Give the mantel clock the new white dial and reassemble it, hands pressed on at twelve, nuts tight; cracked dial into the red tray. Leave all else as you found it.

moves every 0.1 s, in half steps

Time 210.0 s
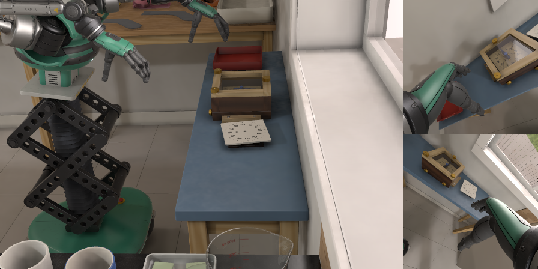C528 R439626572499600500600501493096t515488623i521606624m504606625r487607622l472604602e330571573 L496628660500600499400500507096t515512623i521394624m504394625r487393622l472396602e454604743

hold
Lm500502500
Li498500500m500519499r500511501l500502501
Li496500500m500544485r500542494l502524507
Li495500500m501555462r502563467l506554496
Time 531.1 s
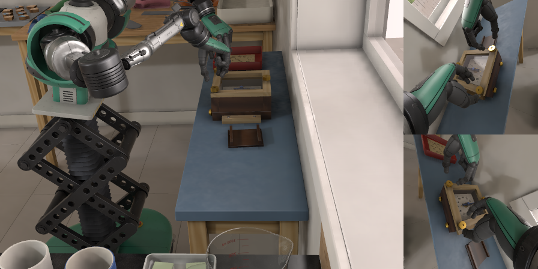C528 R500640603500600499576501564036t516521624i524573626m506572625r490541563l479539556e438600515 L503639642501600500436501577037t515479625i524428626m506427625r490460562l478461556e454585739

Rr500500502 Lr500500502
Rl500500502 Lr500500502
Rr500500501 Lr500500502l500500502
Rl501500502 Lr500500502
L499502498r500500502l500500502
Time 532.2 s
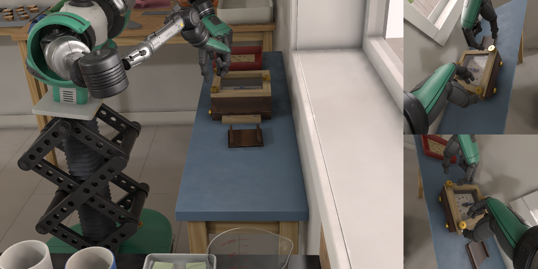C528 R500640603500600499576501564036t515521624i523572626m506572625r490540566l479539559e438600515 L503639642501600500436501577038t515481625i523424626m506430624r490460566l479461560e454585739

Lt500528499i493472498m500528459
Lt500525498i494478497m501519460
Lt500515497i496488497
Lm501500488
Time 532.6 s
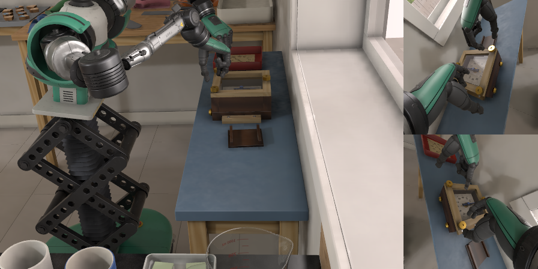C528 R500640603500600499576501564036t515521624i523572626m506572625r490540566l479539559e438600515 L503639642501600500436501577069t515510623i516395624m506457580r490460566l479461560e454585739

Lm500500495
Lm500499497
hold
Rt500498501i500503501m500498499 Lm500500499
Rt500489502i498513502m499485490
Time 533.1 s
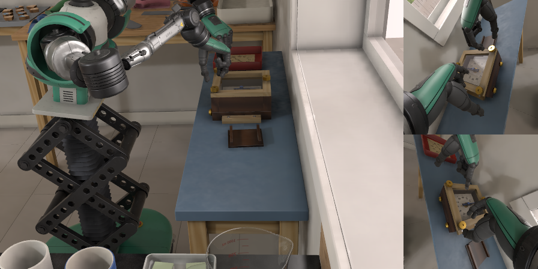C528 R500640603500600499576501564038t515520625i523574626m506570624r490540566l479539559e438600515 L503639642501600500436501577071t515512623i515394624m506456575r490460566l479461560e454585739

Rt500477501i495525500m499473471
Rt500472498i493527497m500477459
Rt501478497i494519496m501488463
Rm501499480
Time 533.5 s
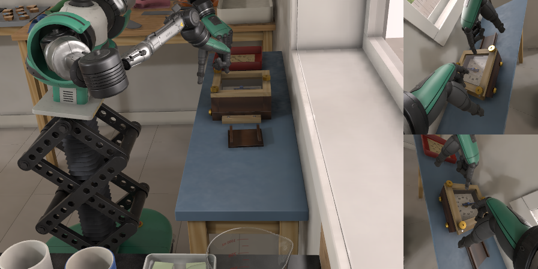C528 R500640603500600499576501564068t515490624i516604624m506544580r490540566l479539559e438600515 L503639642501600500436501577071t515512623i515394624m506457574r490460566l479461560e454585739

Rm501499492
Rm500500497
hold
R500502500t500502501i500492502 L500502500t500492502i500503501
R499516498500502500500t499507501i499486501e497496500 L501516502500496500500t500486502i499508502
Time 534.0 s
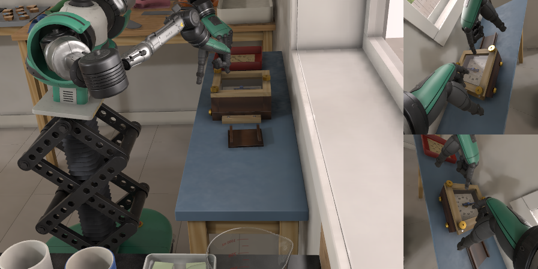C528 R500641603500600499577501564068t515489623i515600625m506544575r490540566l479539559e438600515 L503640642501600500436501577067t515508624i515396624m506457574r490460566l479461560e454585739

R500532497500504500500t499511501i499484496 L501530504t500485500i499511502
R502534496500504500500t500513501i500488492 L501534504500496500500t500488495i500512500
R500530497500504500500i501489485 L500530503500496500500t500490489i500511495
R500516497i501489487 L501516502t501489484i500510490
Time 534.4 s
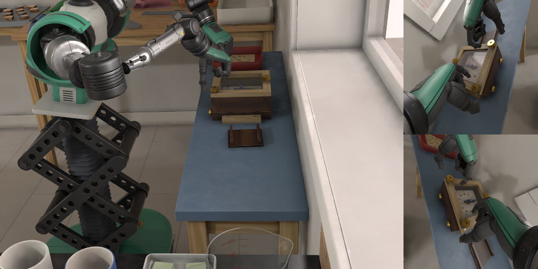C528 R500647602500600499578501562044t515504626i516581613m506544575r490540566l479539559e437601514 L504646642501600500434501575040t515490617i515413623m506457574r490460566l479461560e454587739

R499506498t500501497i501490491 Lt501491487i501511483
Rt500505493i501491497 Lt501489492i501510487
Rt500510485 Lt501490497i502510492
Rt500511484 Lt500498499i500500498
